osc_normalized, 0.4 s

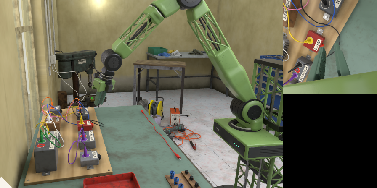R 869 -30 969, 28 -11 -95, -68 -73 -11, 21. Base. Camera 882 1216 1374, -18 -95 -27, -98 18 2

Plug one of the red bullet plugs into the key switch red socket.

[-0.405, 0.466, 0.060, 0.361, 0.215, -0.169, 0.59, 0.000, 0.000, 0.000]
